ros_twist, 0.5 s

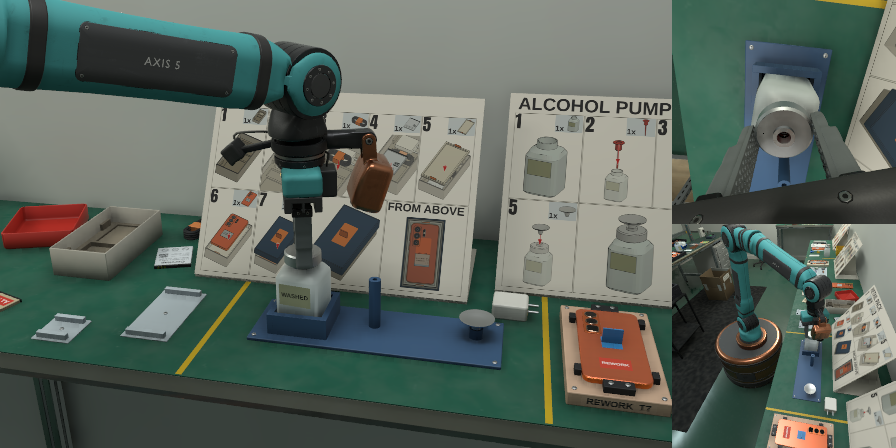R 689 2 113, 0 0 -100, 55 83 0, 48. Camera 165 -717 518, 58 72 -38, 77 -63 -1

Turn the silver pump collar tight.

twist: {linear: {x: -0.001, y: 0.000, z: -0.001}, angular: {x: 0.00, y: 0.00, z: -2.07}}
gripper: {position: 0.038}
